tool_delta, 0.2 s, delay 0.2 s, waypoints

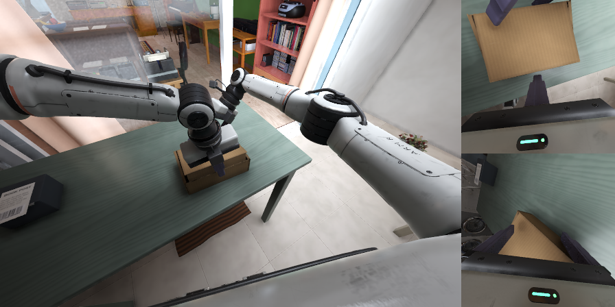R -106 417 426, -55 77 -33, 48 61 63, 127. L -31 401 277, 12 98 15, 91 -17 38, 0. Base. Head -12 49. Camera 1299, 0 75 66, 100 0 0

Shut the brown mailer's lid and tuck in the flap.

R500499501500500500500 L509514508 B500500500 E495500
